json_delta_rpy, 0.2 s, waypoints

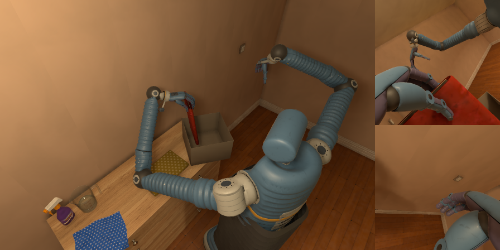R 568 -363 546, 0 0 -100, 94 -34 0, 116, tips 15 -27 139, 23 111 142, 6 111 142, -11 112 137. L 605 140 450, -18 -49 -85, 23 82 -53, 21, tips 15 -27 144, 23 -64 143, 6 -63 143, -10 -64 139. Camera -313 597 1335, 64 -31 -71, -45 -89 -2

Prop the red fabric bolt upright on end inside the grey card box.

{"right": {"position": {"x": -0.1, "y": -0.3, "z": -0.7}}, "left": {"position": {"x": -0.3, "y": -1.3, "z": -49.8}, "rotation": {"roll": 0.0, "pitch": -0.4, "yaw": -0.7}, "grip": 0.05, "thumb": {"thumb_x": -1.1, "thumb_y": -34.1, "thumb_z": -5.0}, "index": {"index_x": -3.0, "index_y": 20.8, "index_z": -7.9}, "middle": {"middle_x": -0.8, "middle_y": 12.1, "middle_z": -5.1}, "ring": {"ring_x": 0.3, "ring_y": 8.6, "ring_z": -3.2}}}
